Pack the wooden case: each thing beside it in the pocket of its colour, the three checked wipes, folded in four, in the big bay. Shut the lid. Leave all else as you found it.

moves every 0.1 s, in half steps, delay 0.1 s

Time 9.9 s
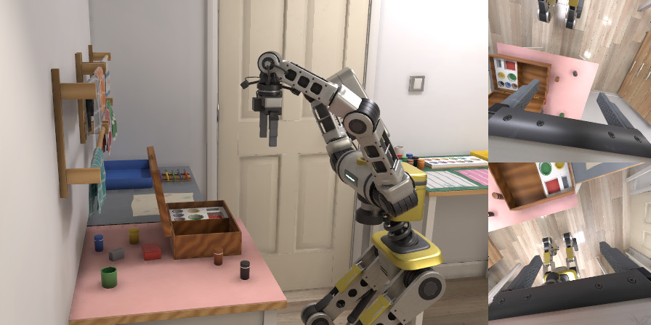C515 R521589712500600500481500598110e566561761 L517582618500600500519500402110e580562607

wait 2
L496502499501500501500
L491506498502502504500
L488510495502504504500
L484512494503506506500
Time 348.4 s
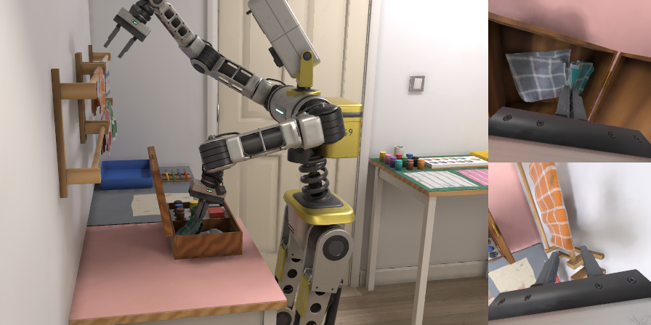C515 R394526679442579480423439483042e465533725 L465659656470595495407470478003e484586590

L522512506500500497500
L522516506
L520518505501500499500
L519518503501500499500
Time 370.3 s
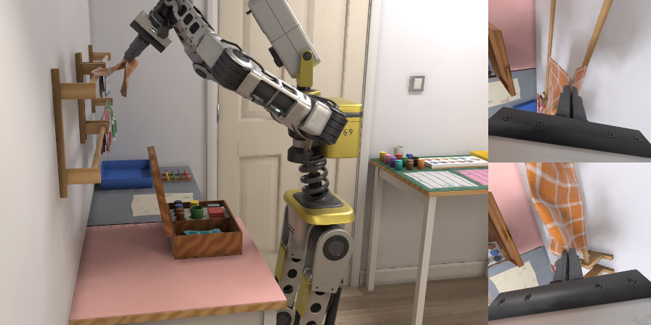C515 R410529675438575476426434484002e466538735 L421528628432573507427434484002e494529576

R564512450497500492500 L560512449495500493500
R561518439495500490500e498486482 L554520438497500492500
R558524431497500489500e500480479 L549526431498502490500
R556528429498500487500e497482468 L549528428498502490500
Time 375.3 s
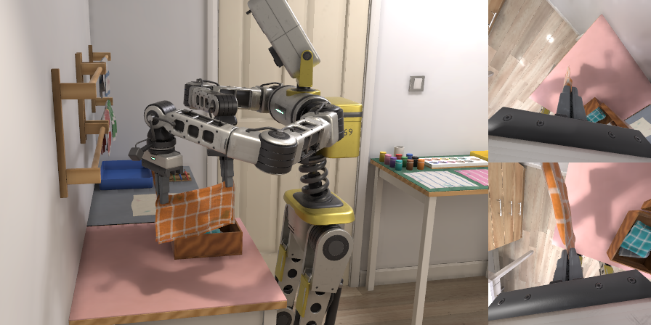C515 R493613593508597479438522576002e463562672 L452613560501600504436498577002e518571533

R534568463488522486500 L510568498491522495500e497516503
R528566469487520488500 L508566500490520496500e497516503
R523566475488516489500 L506566500490518496500
R516566482488512492500 L503566503493514496500
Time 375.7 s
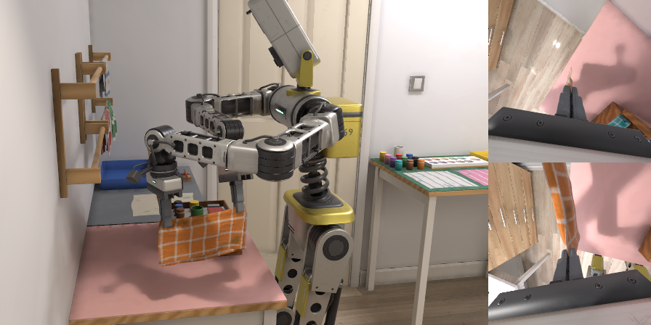C515 R500628586514594468453534582002e465573670 L454628560505600495450506586002e518575534

R511564488490510493500 L500564503493510496500
R507560493491506495500e504534504 L500560503493506496500
R504554496493504496500 L499554504494506497500
R503546497494504497500 L499546501496504499500
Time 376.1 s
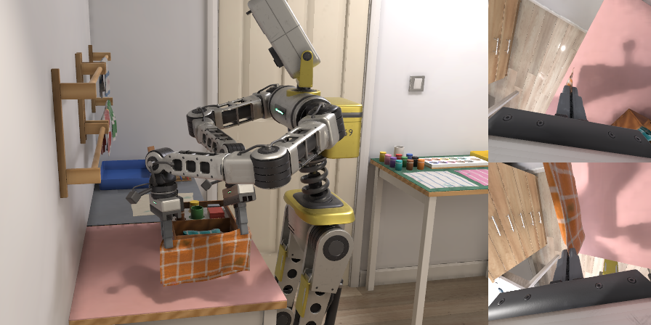C515 R502642583516591461460542582002e466582671 L454642560508599490456513589002e515580537

R501536499496504499500 L499536501496502499500
R499522499 L499522501497502500500
R500514500499500499500 L500512503
R500506500499500499500 L499506501
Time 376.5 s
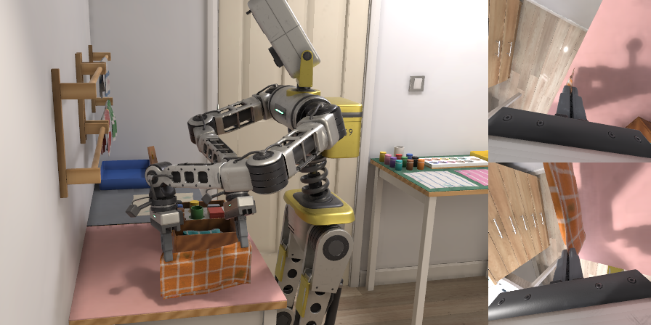C515 R502649583516589458462545581002e467586671 L454649561508599487459515590002e514583538

R500502500
L500502500
hold
R500500500
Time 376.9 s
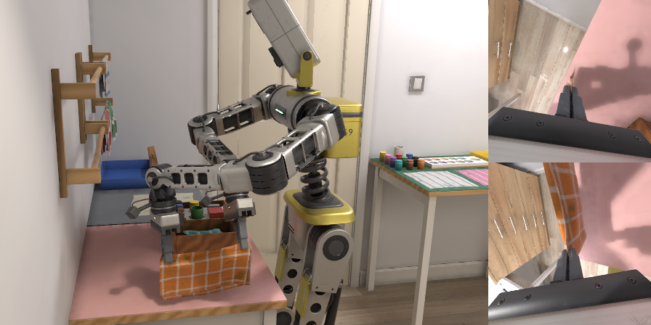C515 R502649583516589458463545581002e467586671 L454650561508599487459515590002e514583538

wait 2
R499506501 L499504501499500499500
R499512504500502500500 L497510503496502499500
R499516507 L496516507496502499500
R498518509500502500500 L493518510496502499500
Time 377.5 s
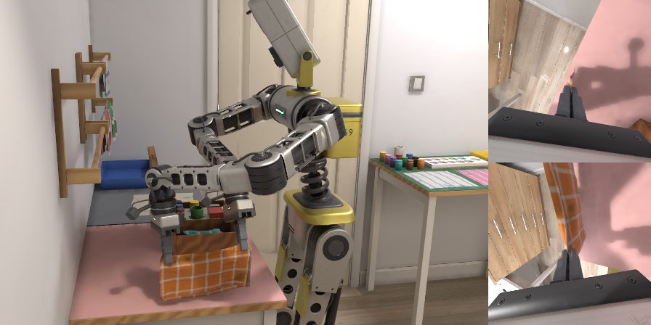C515 R502651583516589457463545581002e467587672 L454651561509599485460517590002e513584539

R495520514501502501500 L491520516
R492520520 L490518520496502499500
R490518526504502501500 L487516526
R489516530506502503500 L484514532497502500500
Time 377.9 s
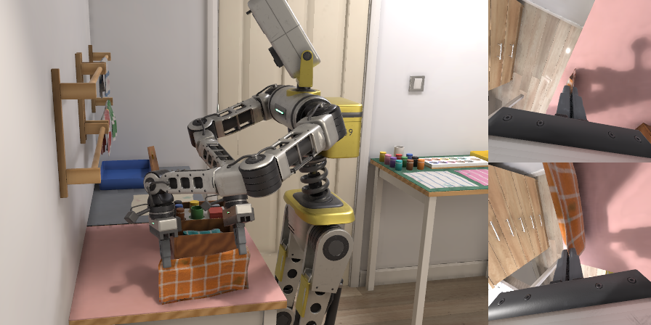C515 R500655587514590458464544582002e466589675 L452655565510598483461520590002e509586543

R486514533506500503500 L483514533
R485514535507500501500e489492517 L483516533
R486518536509500502500 L483518536
R486522536507500504500 L483522536
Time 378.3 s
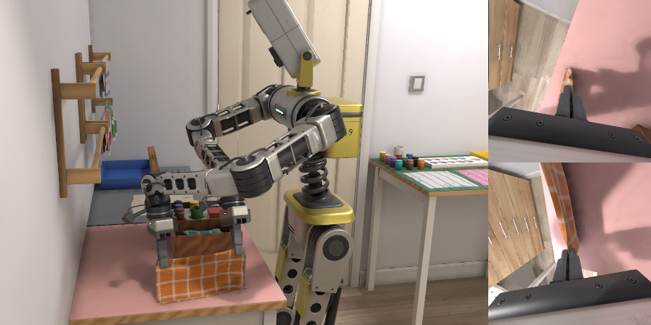C515 R497659594512592463464539585002e464588679 L449659573510598482461521590002e504589549

R486526533509500502500 L485526535
R486530533509500502500 L484530532
R487532532510500504500 L486532530
R489534530510500504500 L487534529
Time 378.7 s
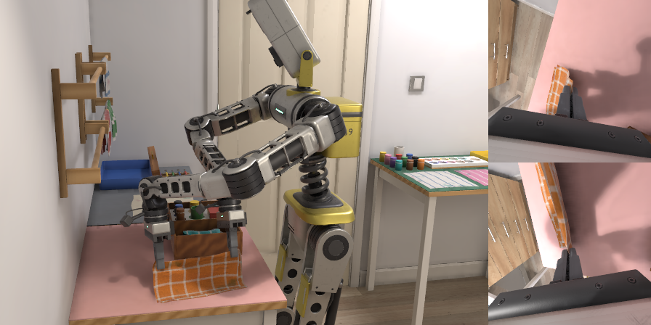C515 R494665601510594468463533587002e463589682 L445665580510598482461521590002e500592556

R489534530509500502500 L487534529
R487532529507500504500 L487532526
R488528525507500504500e499502504 L488528525
R491524522506500503500e499500501 L490524523
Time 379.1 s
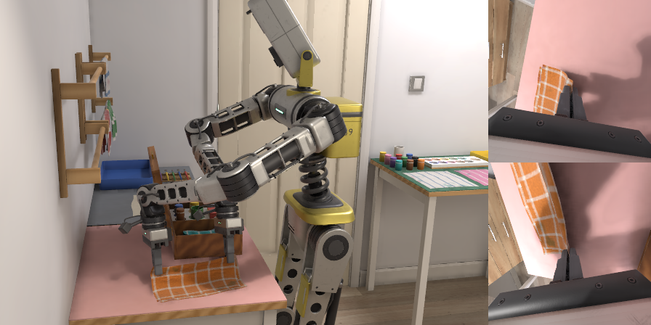C515 R491672608507596474462527589002e463591684 L443672587510598482461521590002e497596563

R492520520506500503500 L490520520
R492518520506500503500 L491518519
R494518519506500503500 L492516517
R495514514504500501500 L494514513499500499500
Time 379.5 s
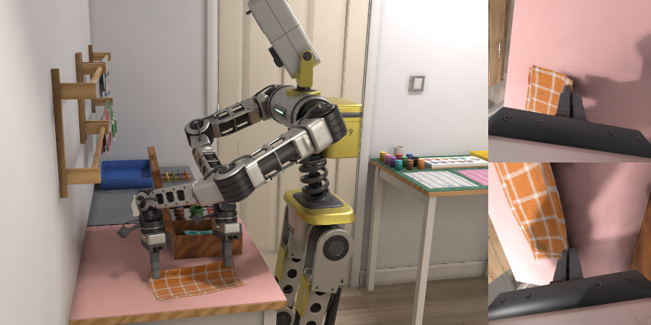C515 R489676612505597478462522590002e463592685 L441676591510598482461521590002e495598569

R495510512503500500500 L493512510
R498508509503500500500 L495508509
R500506506 L496504504
R500504503 L499502501
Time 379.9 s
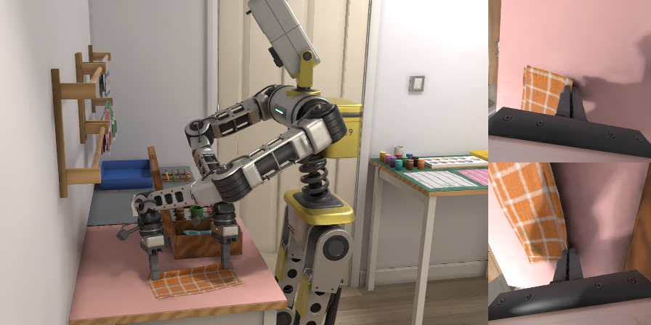C515 R488678614504598480462520590002e463592685 L440679593511598481461521590002e494599572

hold
hold
L499500501
hold
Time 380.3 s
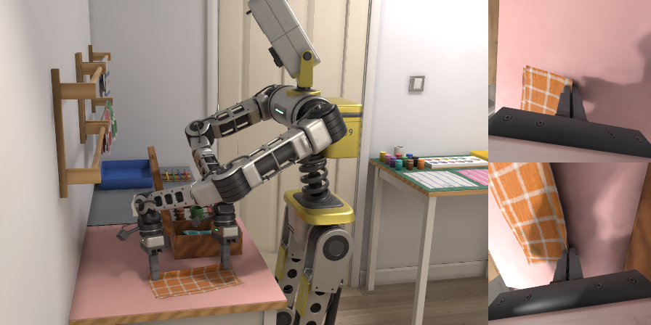C515 R488679615504598481462520590002e463593686 L440679593510598481461521590002e494599572

hold
hold
R500498500501500501523 L499500499500500500523
R500498500501500501529 L499498499500500500529
R500496500 L500496500
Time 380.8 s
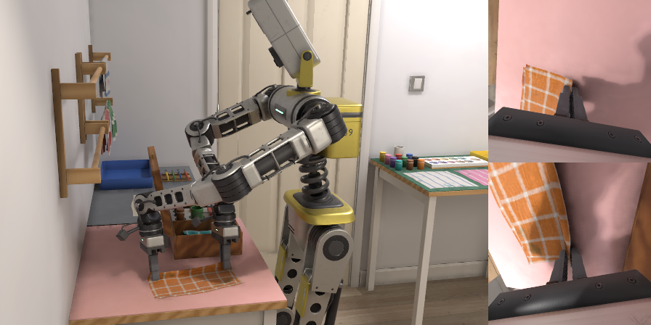C515 R489679615504598481461519590031e463592685 L440679593510598481461521590031e494599572

R500494500500500500505 L501494501500500500505
R500488500 L500488500
R500482500500498500500 L501482499501498501500
R500476500500496500500 L507476495501496501500e500484479
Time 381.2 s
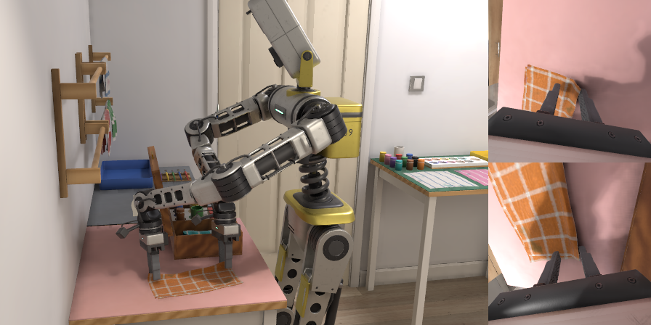C515 R489676615504598481461519590036e462591686 L440676593510598482461521590036e494598571

R500472500500494500500 L511474491503494500500
R500470503501488501500 L516472485504488498500
R502472504502482504500 L526472480506482500500
R502474504502476504500 L534474474507476501500
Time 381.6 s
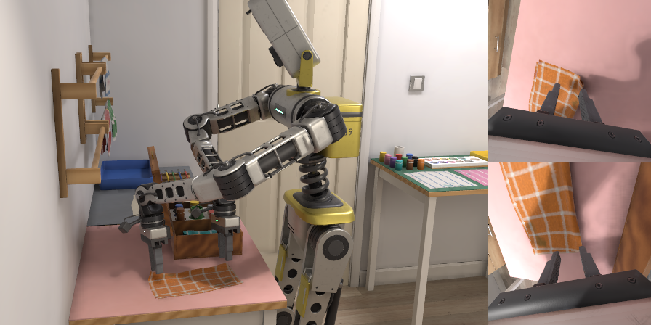C515 R489670615504598482453518586036e461587686 L443670590511598485453518586036e496595563

R503476503502474504500 L540478471508472500500
R503478503500472506500e495472490 L544480470511470499500
R501478501502470507500 L545478471510468501500
R500480500502470507500 L547478472510468501500
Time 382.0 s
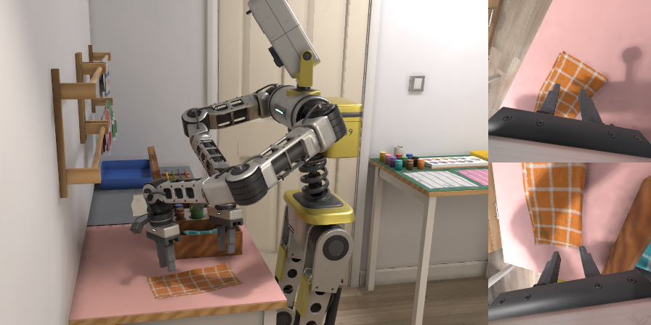C515 R489665616504599484435514575036e460581684 L453665584513599495435512575036e506594550

R500478497500470506500 L547480475510470501500
R498478496500470506500 L547480475510470504500
R500480494500470506500 L547478478510468504500
R500482494499470507500 L549482482510468504500
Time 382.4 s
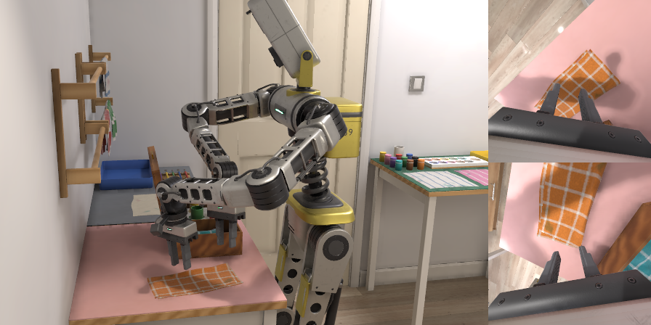C515 R489660615503599485419511557036e459577683 L463660579510599506418505558036e518592539

R498484496497470506500 L548484487507470504500
R497490497499470504500 L546490494506470503500
R496496499499468504497 L545498501503468503497
R497504500497468506497 L546506509501468501500
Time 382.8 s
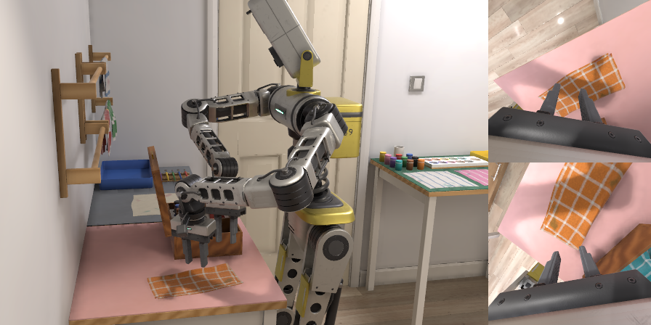C515 R488658614502599484407508536036e459574683 L473658577505599512407500537033e530590532

R497510503497468506500e500492497 L546510518500468503500
R497512503497468506500 L544512524499468501500
R499512501499468504500 L542514525499468501500
R500516503497468503500 L541516526499468501500
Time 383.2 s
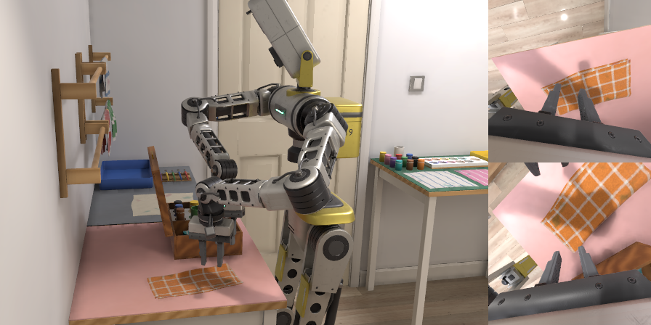C515 R488660615502599483401505513033e459573682 L483660581500599512401499513033e538590530

R501516501496468504500 L539516528497468500500e513504498
R503514500496468504500 L537516531497468500500
R507514498496468504497 L534514531497468500497
R510516498496470504500 L533516532499468499500
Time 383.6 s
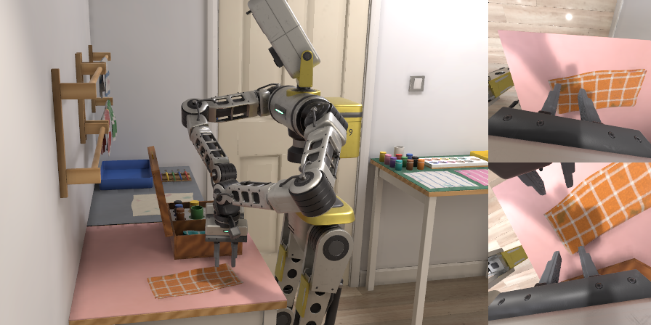C515 R489663615504598481401501488030e459575682 L491664588497600509401498489032e540592530

R510514498497470503500 L530516530499468499500
R508512497496474502500 L524512527497472500500
R508510497496478502500 L519510523499478501500
R507508498499484501500 L515508516500484500500
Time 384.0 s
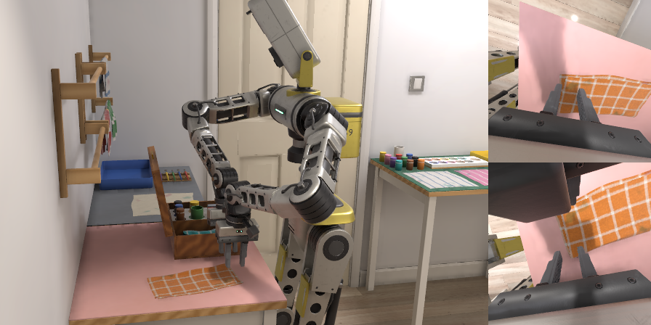C515 R491666614506598479405499468030e460576681 L497667594495600507405498468030e540597532

R504504498499490501500 L508504510500490500500
R503502500 L503502506
R501502501500498500500
hold
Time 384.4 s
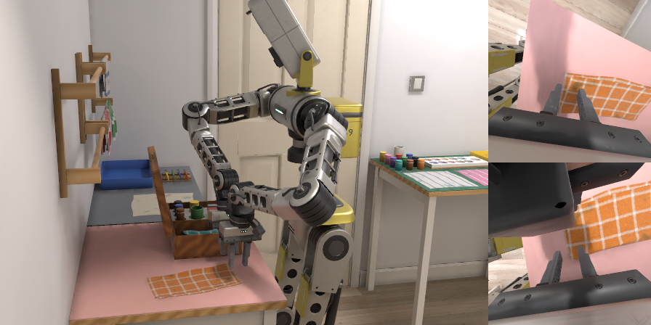C515 R492667614506598479407498463030e460577681 L498667595495600507407497464030e540598533

hold
R499508499500500500503 L500510500500498500503
R500518497499500501500e504506493 L500518500
R500526497497500503500 L499528501499498501500
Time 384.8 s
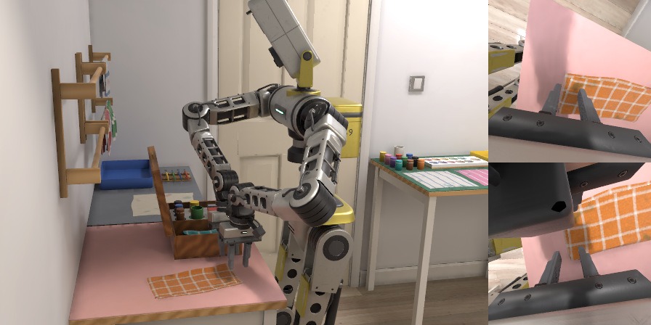C515 R491669614506598479407498463033e460577680 L498669595495600507407497463033e540599533

R498532496497500503500 L499532501497498503500
R497534497 L499534501
R499532499500498503500 L497530503500498503500
R500524500 L499526501
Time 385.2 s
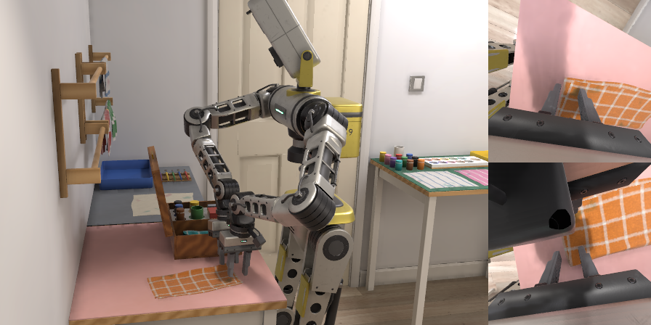C515 R491676613504597478407496463033e462582679 L498676596493600506408495462033e540602535

R500520500499500501500 L500520500
R500514500 L500514500
R500510500 L500510500
R500506500 L500508500
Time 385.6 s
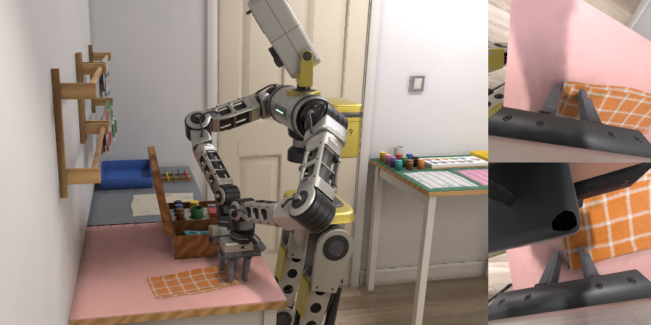C515 R491679613504597477407495463033e463585679 L498680596492600505408495462033e540603536

R500506500
L500506500
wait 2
R497506497499500501495 L497506497499500501495
R494504497497500503490 L494504497497500503490
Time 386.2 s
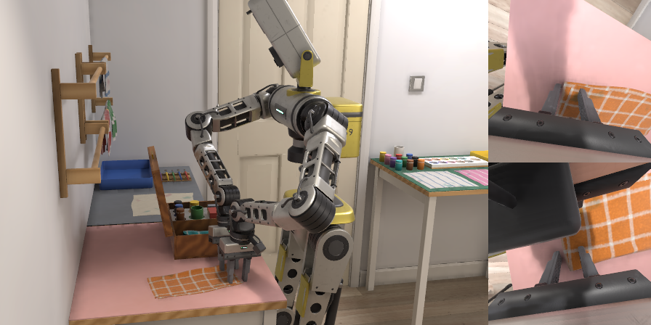C515 R491679613504597477407495463032e463585679 L498680596493600505408496462029e540603536

R490504496499500504500 L488504495
R488504495499500504492 L488504495499500504492
R486504495497500506500 L487504494499500507500
R488504495497500506495 L491504495499500504494
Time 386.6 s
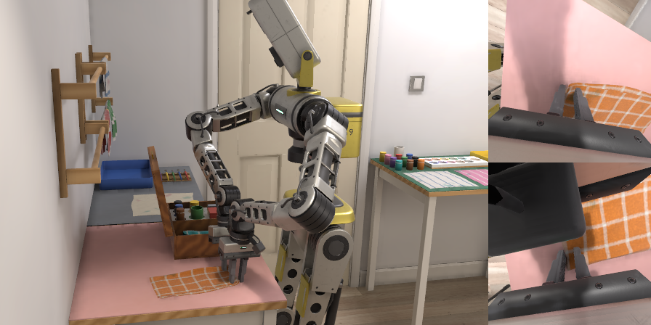C515 R491679613502597476408493462018e463585679 L497680596491599504408493462017e540604536

R487504496e500508506 L488504495499500504500
R488504495499502504493 L488504495499500504494
R486504495499502504493 L487504494499500504493
R491504498 L491504495
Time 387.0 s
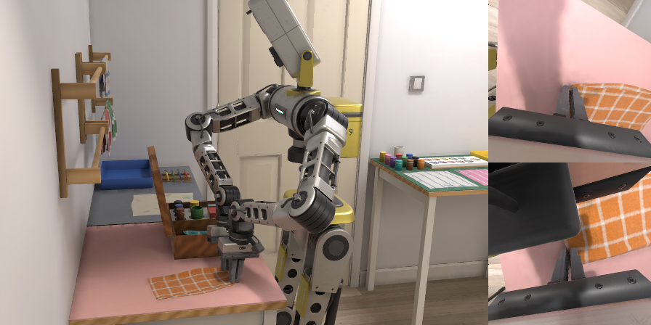C515 R489679612499597475408490463006e463585679 L495680595489599504408491462004e540604536

R494504497500500500500
L497504497
R499504501
hold
hold
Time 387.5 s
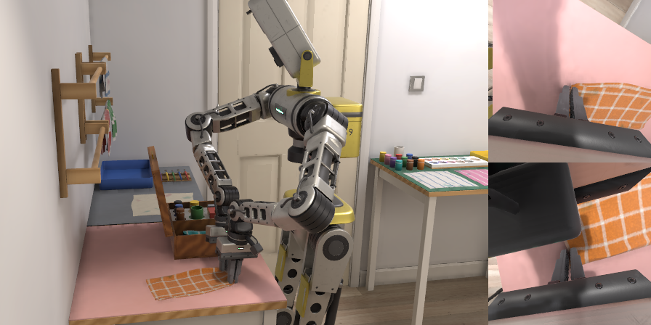C515 R488679612499597475408490463006e463585679 L494680595488599503408490462004e540604536

R499498501 L499500499
R497492500 L499492499
R497484497500498500500 L499484499500500500495
R499478499500498500495 L497478497
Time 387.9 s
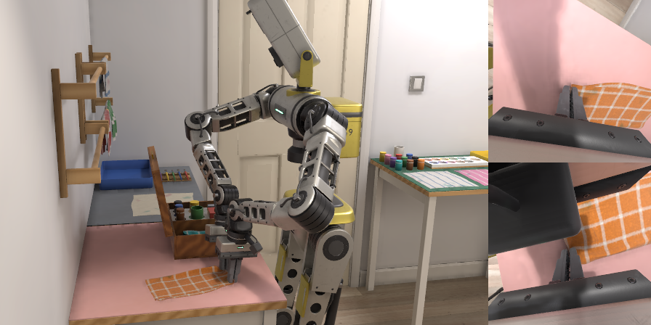C515 R487677612499597475408489462003e462584680 L494678594488599503408490462002e540603535

R499478499 L497478497
R497482500 L497480500
R497486500 L497486500
L499494499
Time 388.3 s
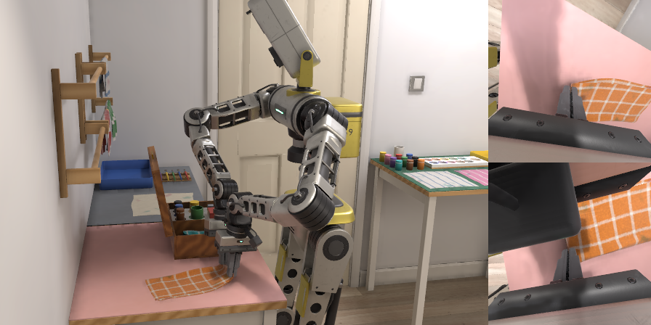C515 R487673612499597475408490462002e461581680 L493674594488599503408490462002e540601535

R500498500
L500500500
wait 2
R499492499 L500492500
R499484499 L499484499
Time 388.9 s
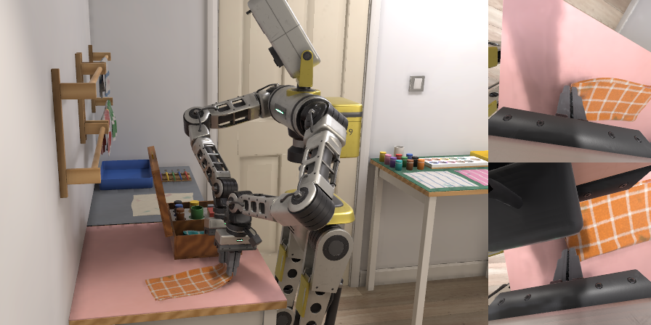C515 R487673612499597475408490462002e461581680 L493673594488599503408490462002e540601534

R499476499 L499476499
R497470497501498501500 L499470499503498500500
R497466497 L499466499
R497464497503498500500 L500464497503498500500
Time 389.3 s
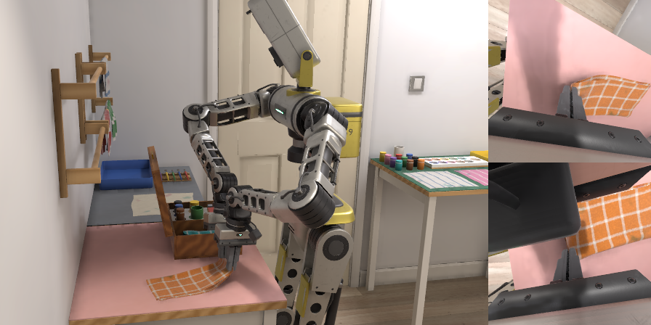C515 R486667611499597476408489461002e460576681 L493668594488599504408491461002e540598533

R497466497e497472497 L499464499
R496470499e498474496 L499468499
R499476499500498500500 L499476499500498500500
R499484499 L499484499
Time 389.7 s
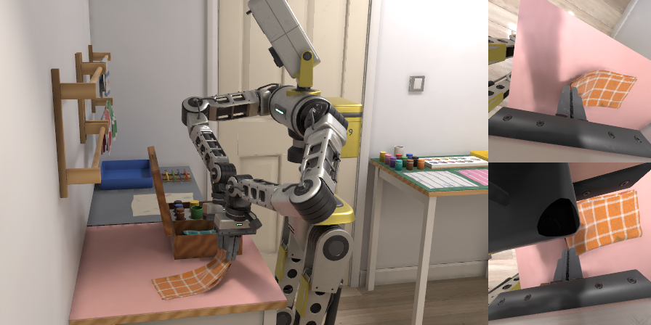C515 R486660611499597477409490460002e459571681 L493660593488599505409491460002e540596532

R499492499
L500498500
L500498500
hold
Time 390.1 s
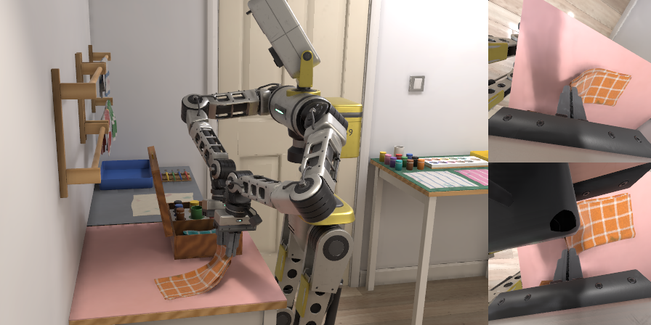C515 R486658610500597477409490460002e459571681 L493659593488599505409491460002e540595531

R500500500
hold
hold
R493498496500500503500 L493498496503500500500
R484496491 L487496491
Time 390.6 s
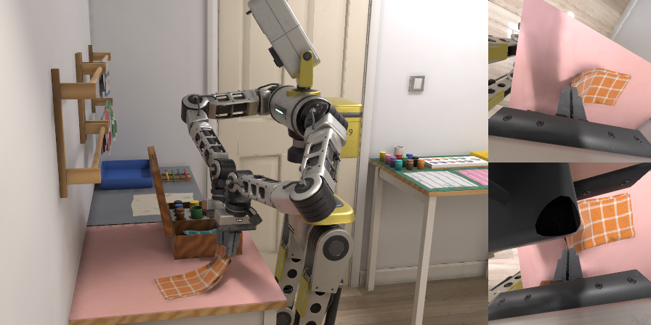C515 R485658610499597477409489460002e459570681 L492658593488599506409491460002e540595531

R477492484500500503500 L480494487503500503500
R472490483500500506500 L472492483
R467490480499500507500 L468492479503500503500e493482496
R462492476499500507500 L464492478502500504500e494484495
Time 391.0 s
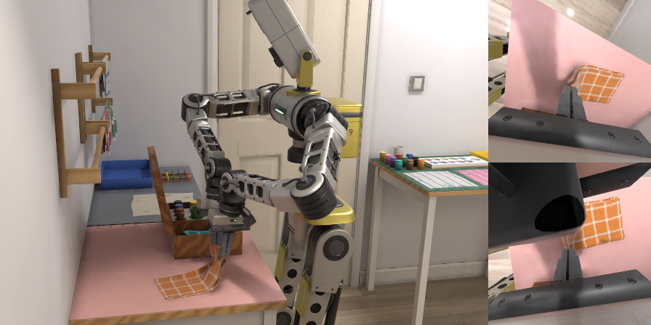C515 R479656606495597477409486460002e460569679 L487657589486599508409491460002e540592530

R458494475500500508500 L459494476503500506500
R455498475499500510500 L458496475503500506500
R455502475499500510500 L455500475503500506500
R454506477499500510500 L454506477502500504500
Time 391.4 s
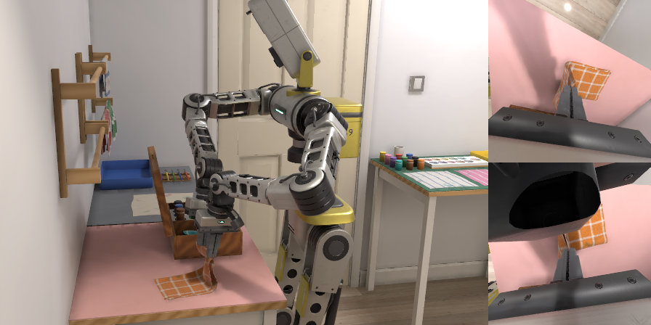C515 R469656601489597476411480460002e461570677 L477656584483598510409488459002e539591530

R454510477498500511500 L454512477500500506500
R454514477498500511500e510506480 L455514475500500506500
R455518478499500510500 L455518478500500506500
R458522478498502509500 L455522478499500504500
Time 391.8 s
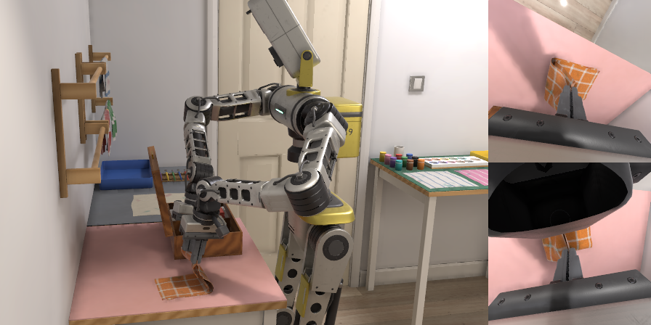C515 R459658596482595476412473460002e463572673 L467659579479597511410485459002e536592531

R459526479498502509500e511536488 L459526479499500504500
R462526482499500507500e511542491 L464526480499500504500
R467528486497500506500e511538494 L468528484
R471526487497500506500 L471528487499500504500
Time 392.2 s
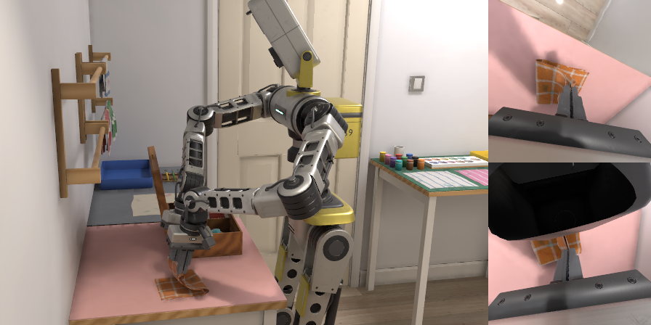C515 R451664592477594474414468461002e466580670 L459665575477597510410483460002e532595534

R475526488 L477528490
R480526490500500503500 L481526488
R483524492 L484524491
R487522494499500501500 L487522494
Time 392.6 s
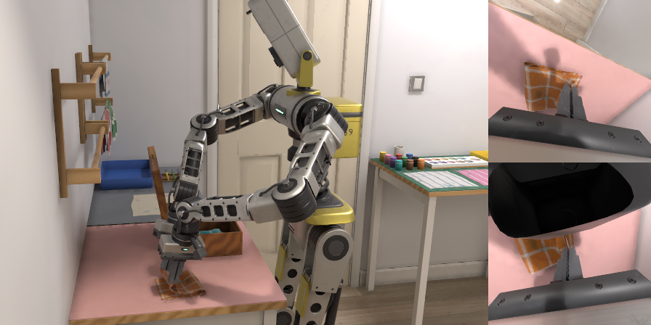C515 R446670590475593474414466461002e469585667 L454671573476596510410482460002e529598536

R490518496e510526498 L491518495
R493512496e508524500 L494512497
R496508499 L496508499
R497506500
